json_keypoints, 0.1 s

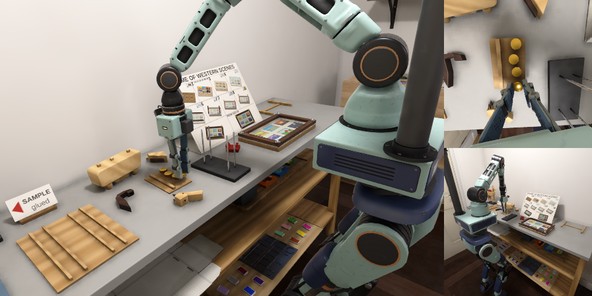R 481 248 50, 1 0 -100, 21 -98 0, 24. Base. Camera -167 747 477, 63 -66 -41, -74 -66 -6
{"arm": {"points": [480.5, 248.6, 169.6, 476.7, 269.9, 49.5, 485.8, 226.9, 49.7]}, "base": [0.0, 0.0, 0.000]}

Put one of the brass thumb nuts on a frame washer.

{"arm": {"points": [475.2, 230.3, 194.6, 471.5, 238.9, 74.5, 478.6, 220.2, 74.6]}, "base": [0.0, 0.1, 0.000]}
